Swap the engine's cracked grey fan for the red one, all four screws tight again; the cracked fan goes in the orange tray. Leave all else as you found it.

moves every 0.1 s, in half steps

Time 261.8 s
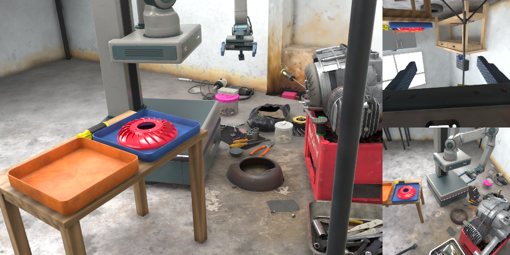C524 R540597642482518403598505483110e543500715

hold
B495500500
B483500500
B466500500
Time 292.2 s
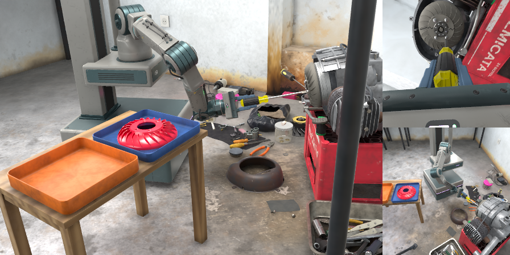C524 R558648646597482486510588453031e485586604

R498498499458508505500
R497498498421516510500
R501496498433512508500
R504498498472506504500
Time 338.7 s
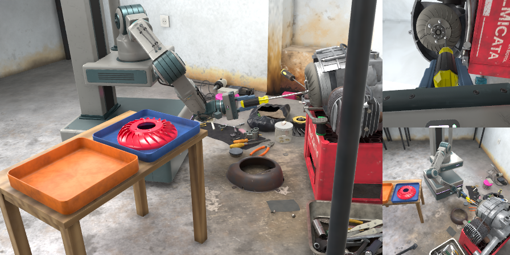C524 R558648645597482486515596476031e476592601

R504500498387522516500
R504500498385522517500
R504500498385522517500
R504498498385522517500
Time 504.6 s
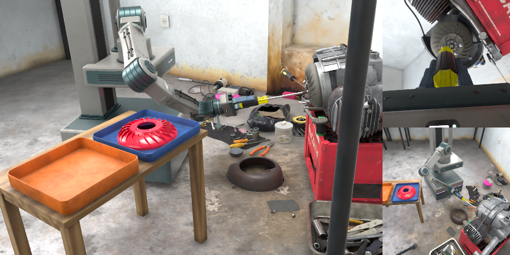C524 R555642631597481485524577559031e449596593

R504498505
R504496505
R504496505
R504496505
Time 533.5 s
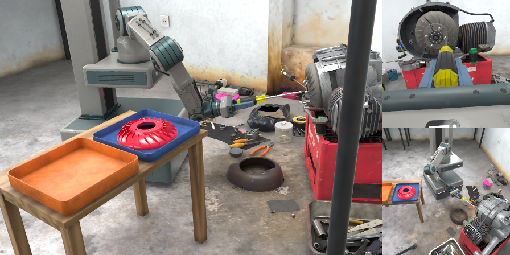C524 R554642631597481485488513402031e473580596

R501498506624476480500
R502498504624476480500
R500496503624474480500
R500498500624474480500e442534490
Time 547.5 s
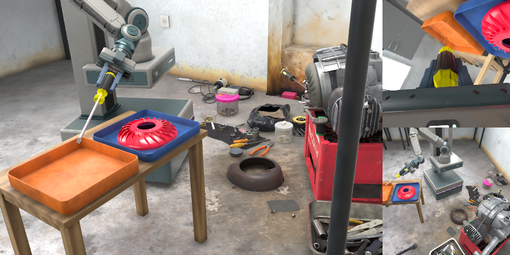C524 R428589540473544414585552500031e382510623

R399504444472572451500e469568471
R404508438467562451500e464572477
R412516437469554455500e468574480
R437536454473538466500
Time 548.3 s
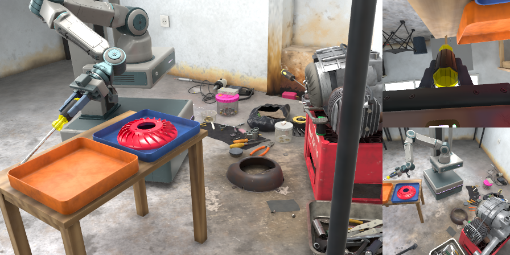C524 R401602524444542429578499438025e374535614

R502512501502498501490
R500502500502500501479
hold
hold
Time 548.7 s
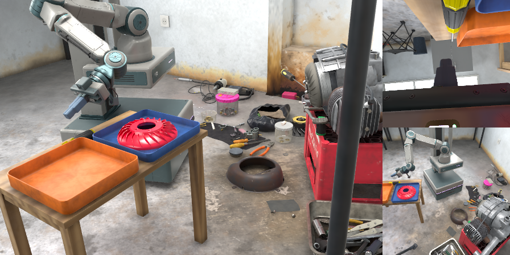C524 R402604524444543429578500438000e374535614

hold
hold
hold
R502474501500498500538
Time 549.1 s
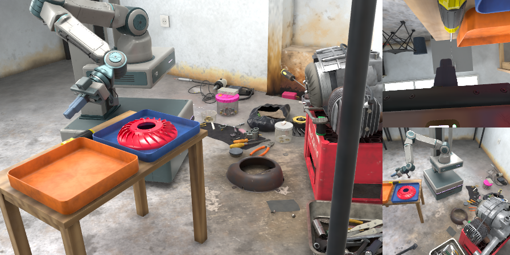C524 R402604524444543429578500438000e374535614

R511448506500496500500
R543442523502486501500
R581460543502476501500
R609484555502470504500e516476499
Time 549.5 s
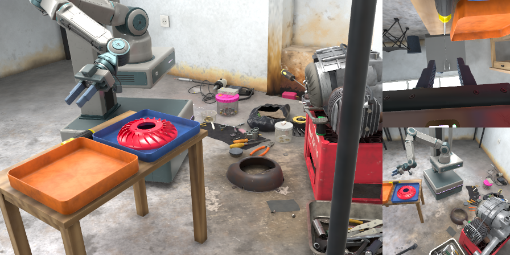C524 R409594528450543425584501445038e375527617

R621504559501468506500e523492483
R628518557501466506500e531504471
R628522557499464504500e537508465
R631526553498462506500e543516458
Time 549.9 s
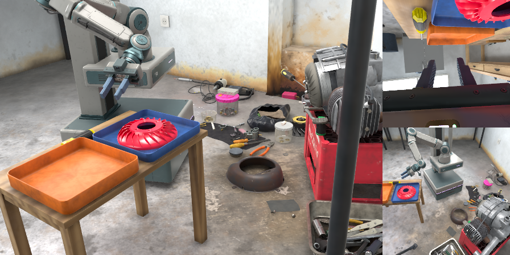C524 R434596540467541415594504466038e381527612

R631528553498462506500
R631530553496460505500
R629530552496460505500
R629530555494458505500
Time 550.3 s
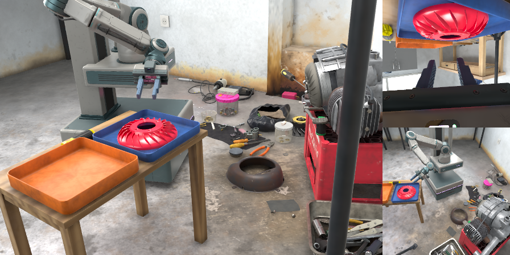C524 R460602551490538408599507493038e392531603

R631530556492458504500
R629532559492456504500
R629532559489456504500
R626532563488454503500e579546463
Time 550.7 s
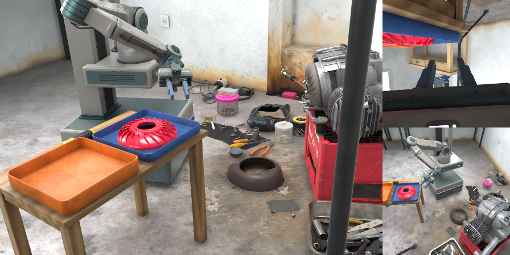C524 R486608562517533407597511522038e408538594

R625532567486454502500
R623532570483452502500
R622534574480452502500
R620536578479450501500
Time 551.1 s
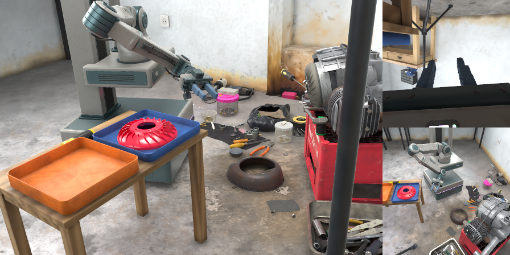C524 R511615576546523414585517550038e426548588

R616536582478450498500
R615536584477450497500
R612536587474452498500
R609536587472454496500
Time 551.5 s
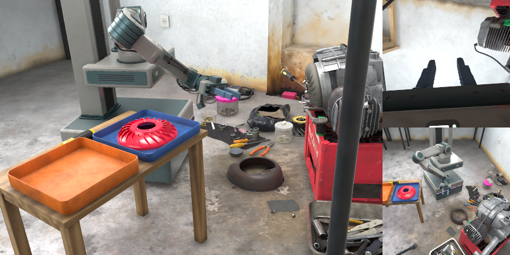C524 R532621591570511429567525570038e446558587

R608538589471454495500
R609538587472456494500
R611538586472458494500
R613536580472460494500e603532537
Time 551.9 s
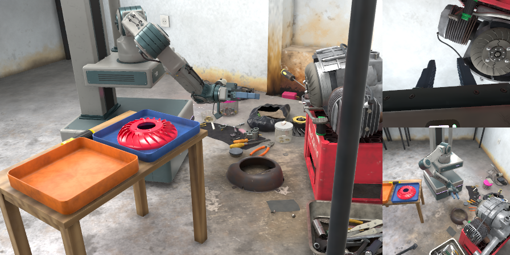C524 R557630611590494456542540582038e465568591

R613534573475464493500
R612526561478468493500
R607518548479474494500
R598508528484482495500
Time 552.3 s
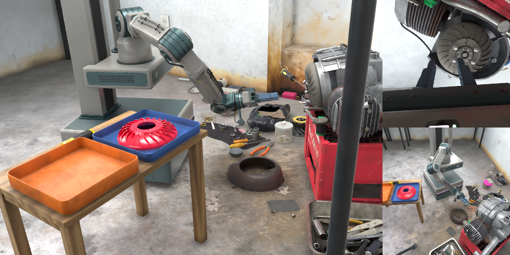C524 R579636624597484480526552582038e483574600

R585500511490488497500
R565494498
R549490492
R527492491
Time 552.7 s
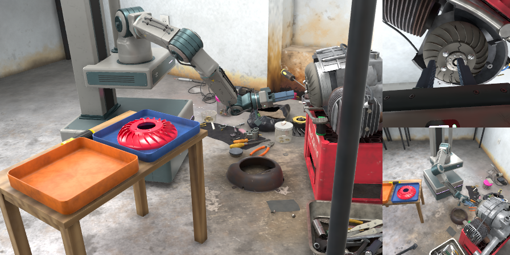C524 R592635626597482486522555580038e491575605

hold
R501500498
hold
hold
R518496496500500500483
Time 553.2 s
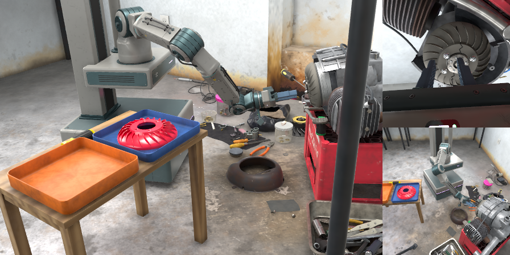C524 R595635625597482486522555580038e491575606

R536492495
R542490495
R532492495
R524496496
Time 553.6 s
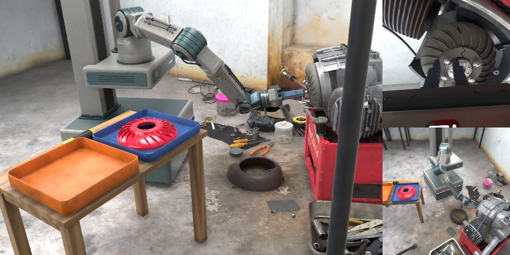C524 R602633624597482486522555580021e494575608

R517498498
R508498499
R504498498
hold
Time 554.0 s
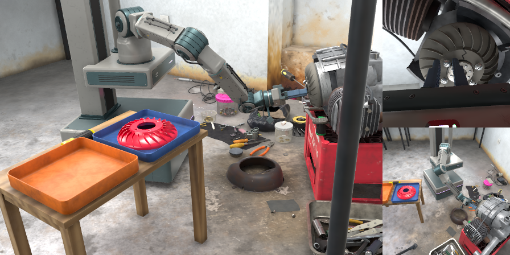C524 R604633624597482486522555580021e495575609

hold
hold
R500502503452508506488
R500502503403518514500
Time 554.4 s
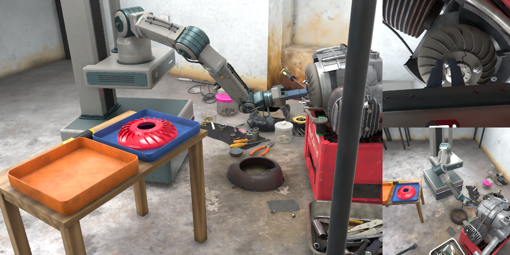C524 R604633624597482486523571567013e496575610

R500500500378522517500
R500500500377524518500
R500500500374524519495
R500502500374522519504e551464555
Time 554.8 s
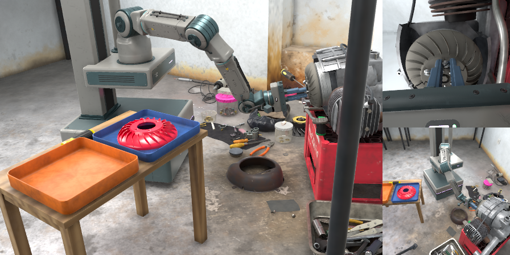C524 R604633624597481486517598486013e505567618

R500502500376522520500
R500502500376522520500
R500502500376524520500
R500504500376522520500
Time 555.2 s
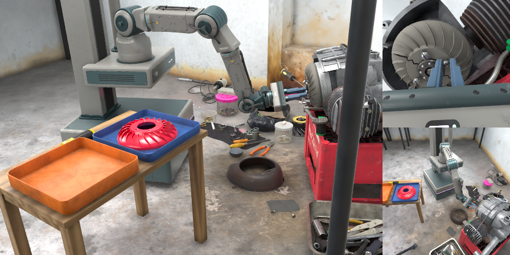C524 R604632625597481486498554416012e514561629

R500504500376522520500
R498504499376522520500
R498504499376524520500
R500504497376524520500
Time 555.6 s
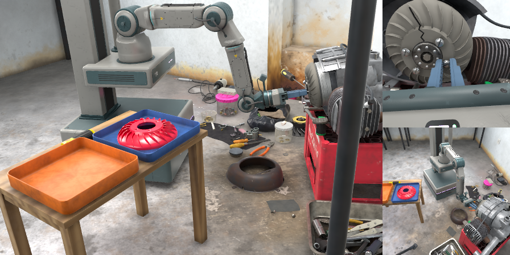C524 R604632625597482486481470406012e521559643

R500504497376524520500
R498504496376524520500
R498504496376522520500
R498504496378522520500
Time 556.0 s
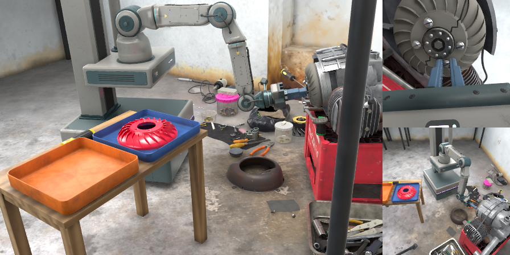C524 R604632625597482487478409466012e527561658

R498502496397520516500
R498502496420516511500
R498502496454510507500
hold
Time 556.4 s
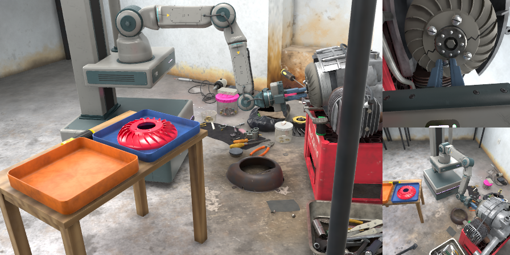C524 R604632625597481487483402514012e529564668

hold
hold
R497502498548492494510
R497502500597484486509
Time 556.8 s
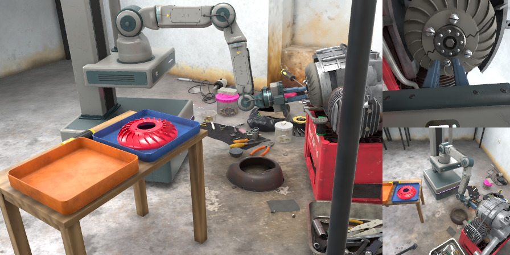C524 R604632625597482486481402494022e529564667

R499500502623478482500
R500500503624478480500
R500498500624478480500
R500498503623476482500
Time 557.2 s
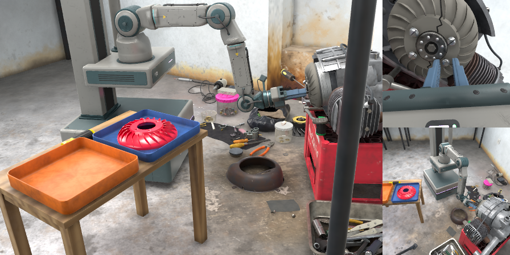C524 R604632625597481485476436427021e525560652

R500500503623474482500
R499500502623476482500
R500500500623476482500
R498502499623476482500
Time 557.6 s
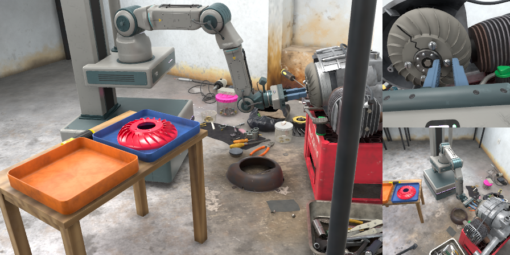C524 R604633625597481486491528404021e519559637

R500500497623476482500
R498502499625476483500
R500500500623476482500
R500500500623476482500
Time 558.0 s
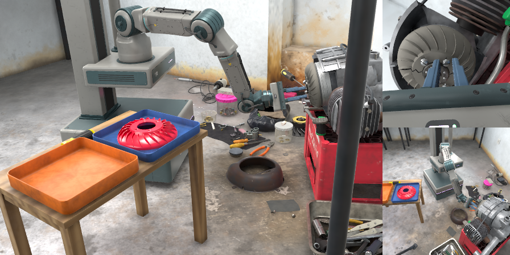C524 R604633625597482486511591459021e511563624

R500500500623476482500
R500500500623476482500
R500502500623476482500
R501500498620476482500
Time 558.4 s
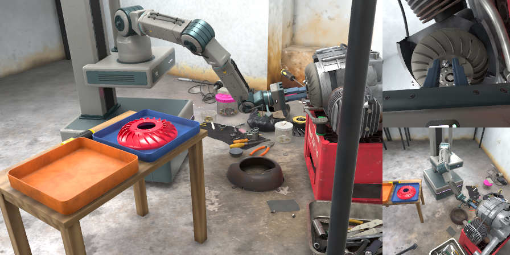C524 R604633625597482486523587544021e501570614

R501500498602480486500
R503500500579484490500
R502500501545490494500
R500498500518496496500
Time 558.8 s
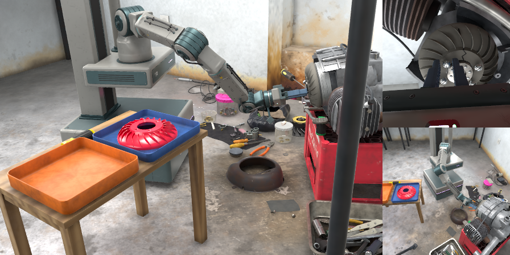C524 R604633624597482486522555581021e495576609

hold
hold
hold
R500502500451510508488
R500502500403518514500
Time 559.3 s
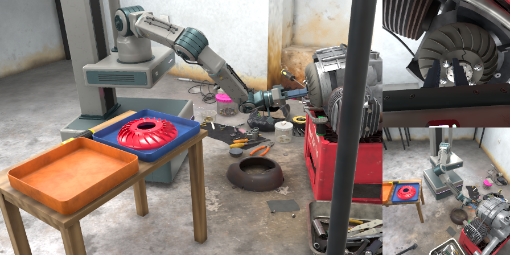C524 R604633624597482486523563574013e496575609

R500500500377522518500e552452543
R502500501375522517500
R500500503374524519495
R500502503374524519504
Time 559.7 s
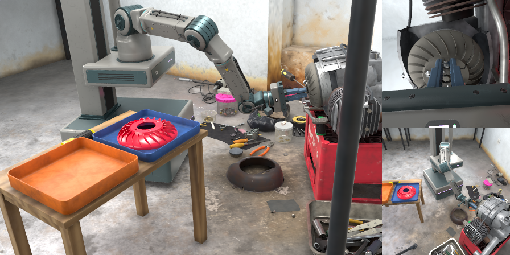C524 R604633624597481486519598497012e506567618

R500502503376522520500
R500502503376522520500
R500502503376522520500
R500504503376522520500
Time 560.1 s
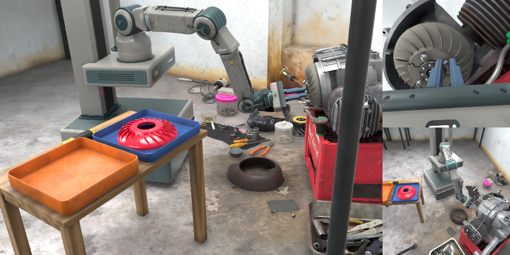C524 R604632624597481486501562422012e514561629

R500504503376522520500
R502504501374524521500
R500504500374524521500
R500504500376522520500
